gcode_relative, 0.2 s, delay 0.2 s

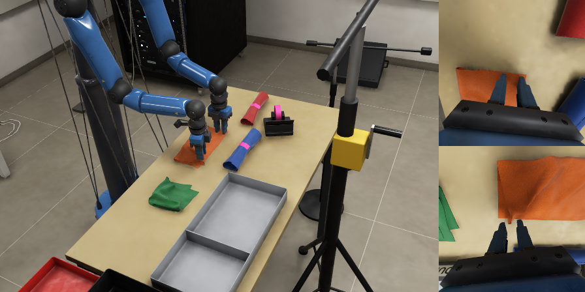R 513 -150 54, -2 8 -100, -23 97 8, 23. L 481 77 15, 0 0 -100, 100 -1 0, 25. Base. Camera 1289 -1346 1165, -40 69 -60, 89 46 -6

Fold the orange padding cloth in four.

T1 G91 G1 X-0.1 Y1.6 Z-2.7 A-1.0 B1.2 C-3.2 S23.3
